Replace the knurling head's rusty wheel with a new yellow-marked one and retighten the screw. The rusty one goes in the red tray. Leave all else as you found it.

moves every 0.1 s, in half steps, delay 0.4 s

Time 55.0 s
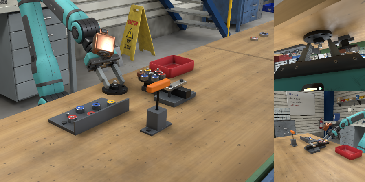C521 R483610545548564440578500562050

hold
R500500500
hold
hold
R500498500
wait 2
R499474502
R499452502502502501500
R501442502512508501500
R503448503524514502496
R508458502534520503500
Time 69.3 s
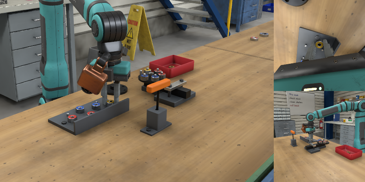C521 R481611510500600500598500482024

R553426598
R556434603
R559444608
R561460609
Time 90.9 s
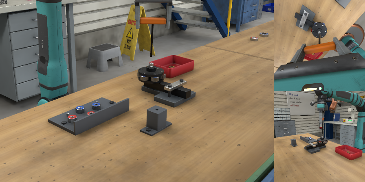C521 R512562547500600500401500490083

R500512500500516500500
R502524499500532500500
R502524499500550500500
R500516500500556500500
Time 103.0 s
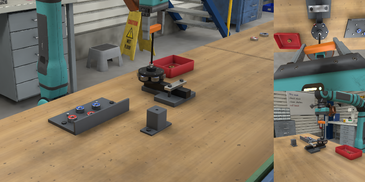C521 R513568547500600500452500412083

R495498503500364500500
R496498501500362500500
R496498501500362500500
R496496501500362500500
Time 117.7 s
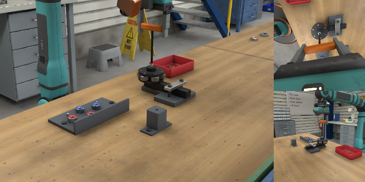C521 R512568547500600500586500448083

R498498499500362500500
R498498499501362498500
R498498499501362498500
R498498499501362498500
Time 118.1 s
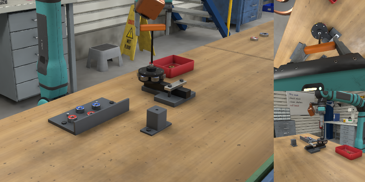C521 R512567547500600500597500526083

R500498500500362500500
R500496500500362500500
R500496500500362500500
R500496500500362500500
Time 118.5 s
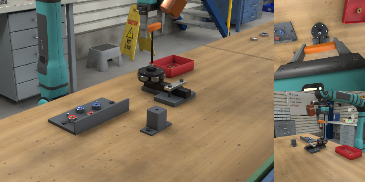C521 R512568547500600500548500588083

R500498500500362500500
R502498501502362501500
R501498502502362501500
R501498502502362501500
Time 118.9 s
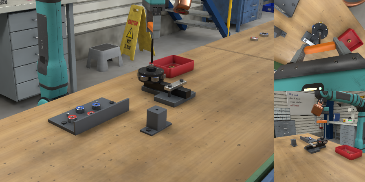C521 R512567546500600500470500596083

R499498502500368500500
R499502502500406500500
R499506502500450500500
R499510502500482500500
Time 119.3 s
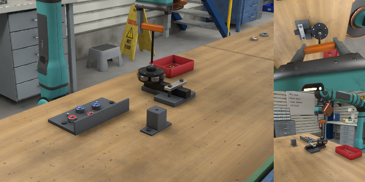C521 R512568546500600500411500545083

R498510501
R498508501
hold
hold
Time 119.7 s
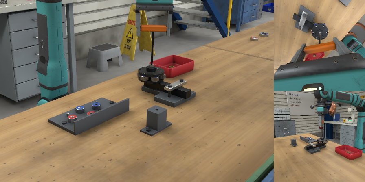C521 R513568546500600500400500496083

hold
hold
R498498501498544499500
R498498499498590499500
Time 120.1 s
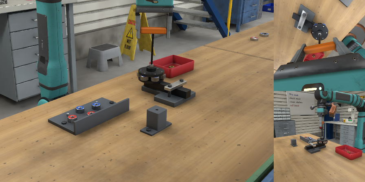C521 R513570547500600501400500495083

R498498499498626499500
R496498499500638500500
R496498501498640499500
R496498501498640499500
R496498501498640499500
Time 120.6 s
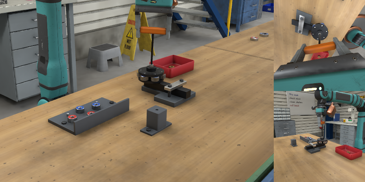C521 R512570547500600500401500515083

R498498501498640499500
R498498501498640499500
R497498503496640499500
R497498503496640499500
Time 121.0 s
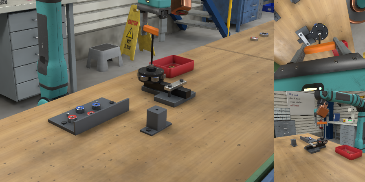C521 R512570546499600501451499587083

R497498503496640499500
R499498502498640499500
R499498502498640499500
R499498502498640499500
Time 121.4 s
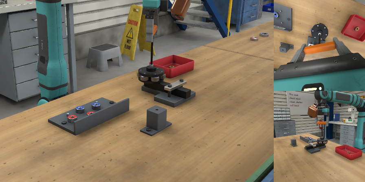C521 R512570546499600501520499598083

R499498502498640499500
R501498502498642499500
R501498502498642499500
R501498502498640499500
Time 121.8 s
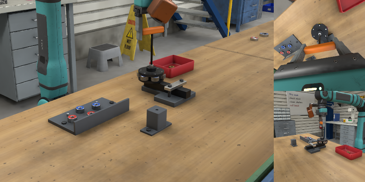C521 R512570547500600501590500544083

R502498501498640499500
R502498501498640499500
R502498501498640499500
R500498500498640499500
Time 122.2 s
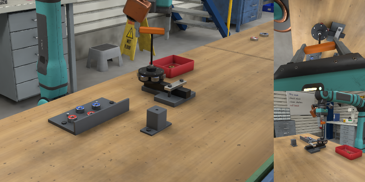C521 R512570547500600501593500464083

R500498500498640499500
R501498498498642499500
R501498498500636500500
R501498498500598500500
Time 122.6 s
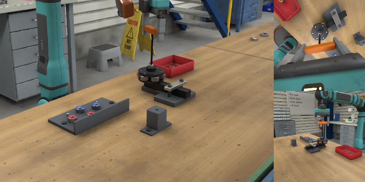C521 R512570547500600500547500412083

R500498500498554499500
hold
R499498502498510499500
hold
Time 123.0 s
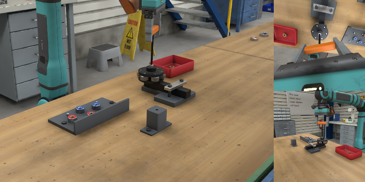C521 R512570547500600500462500408083

hold
R500496500498494499500
R498492501498486499500
R498480501498484499500
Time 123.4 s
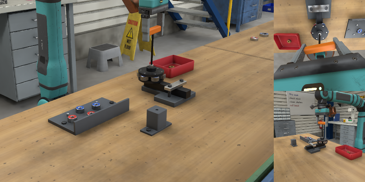C521 R512570547500600500450500413083

R498470501498482499500
R498472501498452499500
R498482501500416500500
R498490501500386500500
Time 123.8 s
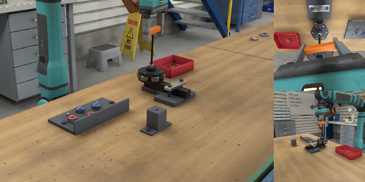C521 R513570547500600500453500412083

R498494501500374500500
R497494503499370502500
R497494503499370502500
R498494501500370500500
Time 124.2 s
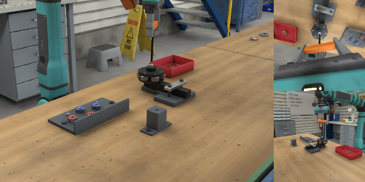C521 R512566547500600500483500401083

R496494501500370500500
R496494501500370500500
R496492499500376500500
R498486485500404500500
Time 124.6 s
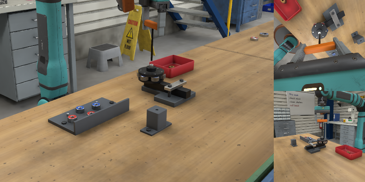C521 R512565547500600500555500417083

R499478465501436498500
R500478436501456498500
R500482411501460498500
R500492395500456500500
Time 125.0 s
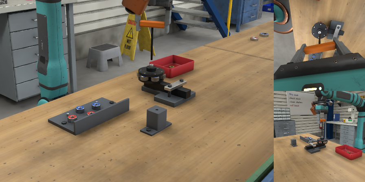C521 R512565547499600500597500476083

R500500388498454499500
R500504386498454499500
R500506386498454499500
R500510386498454499500
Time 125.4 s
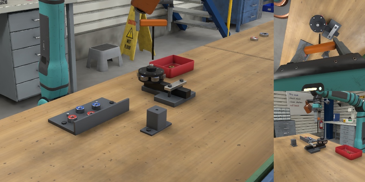C521 R512562536500600500600500505083

R502514387500454500500
R502518389500454500500
R502520389500456500500
R501524391498454499500
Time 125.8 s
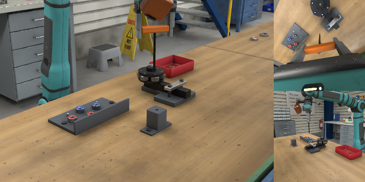C521 R512562519500600500596500528083

R501526393498456499500
R500532405498458499500
R500536421498464499500
R500536451500476500500
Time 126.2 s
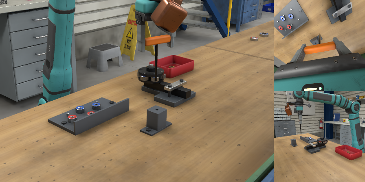C521 R513566500500600501585499553083

R500534477
R500522494
R499510502498498499500
hold
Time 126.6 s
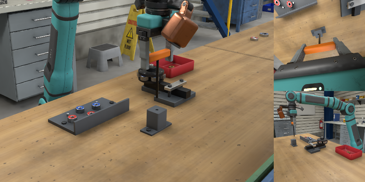C521 R513572482500600500568500573083

hold
hold
hold
R499506502
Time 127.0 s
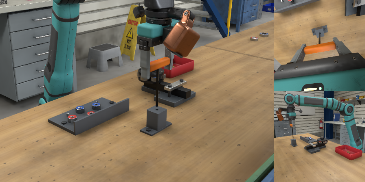C521 R513576480500600500565500576083

R499512502
R499520502
R501524502
R501536502
R499550502
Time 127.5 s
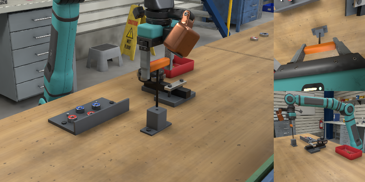C521 R513577480501600500565500576083

R499556502
R499552504
R499534504
hold
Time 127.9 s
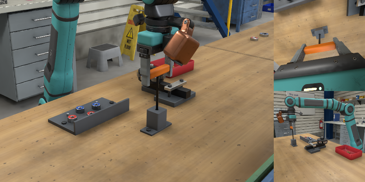C521 R513582480500600500565500576083

R499502502
hold
hold
R499498502500500500523
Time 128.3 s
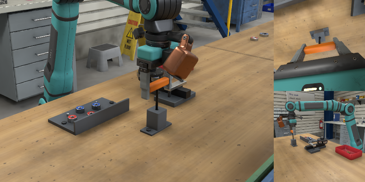C521 R513590480500600500565500576083

hold
hold
hold
hold
hold
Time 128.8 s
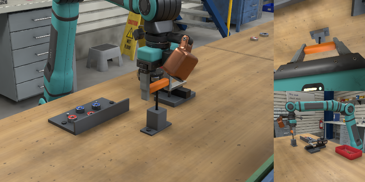C521 R513590480501600500565500576089

hold
R499470504
R499444504
R498424506491500496500
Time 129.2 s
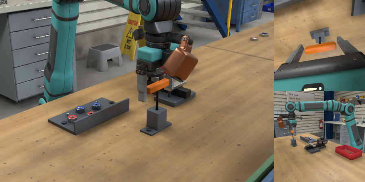C521 R513591479501600500565500576106

R496422509482500489500
R490432516472500482500
R485442525463500476500
R482452528459500473500
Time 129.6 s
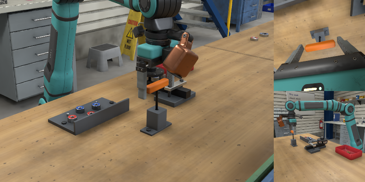C521 R513587480501600500565500576106

R482456530458500472500
R482458530458500472500
R481458532458500472503
R479458534458500472500
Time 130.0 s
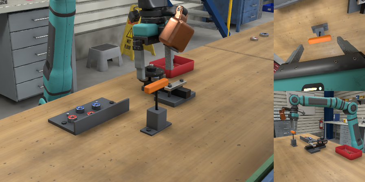C521 R512576481509599487565504576106

R479458534458500472500
R479458532459500473500
R480458530461498473500
R483464527466498479500
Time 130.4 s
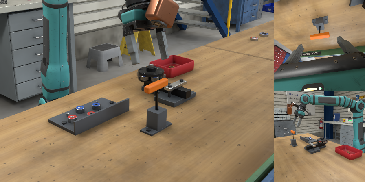C521 R509569486524590463567512573109

R486472521475500483500
R493482513484500490500
R496490507
hold
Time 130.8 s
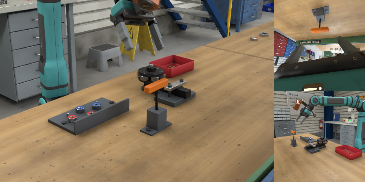C521 R506562491537574444569519570109

R499498504500500500500
hold
R499498502
hold
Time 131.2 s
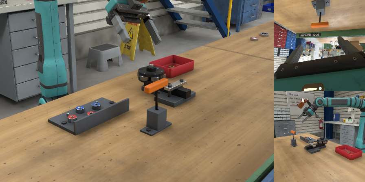C521 R504559494542564436570522568109

hold
hold
hold
hold
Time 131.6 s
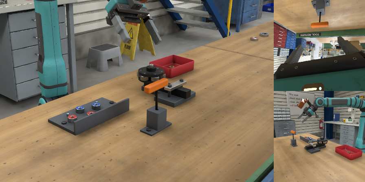C521 R504559494542564436570522568109

hold
hold
hold
hold
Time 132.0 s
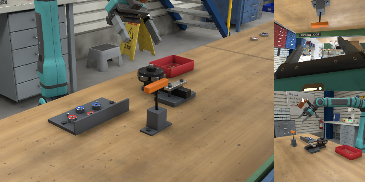C521 R504559494542564436570521568109

done
